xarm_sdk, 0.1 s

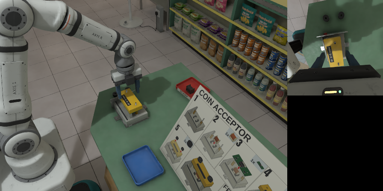R 481 51 114, 0 0 -100, 100 -10 0, 67. Base. Camera 195 -640 807, 33 64 -69, 87 -49 -4
arm.set_servo_cartesian([481.2, 51.0, 114.5, 179.7, 0.2, 84.5])
arm.set_gripper_position(518)
base.move(0.0, 0.0, 0.0)

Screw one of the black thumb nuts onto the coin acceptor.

arm.set_servo_cartesian([496.7, 86.7, 126.3, 179.7, 0.2, 75.5])
arm.set_gripper_position(286)
base.move(0.1, 0.0, 0.0)
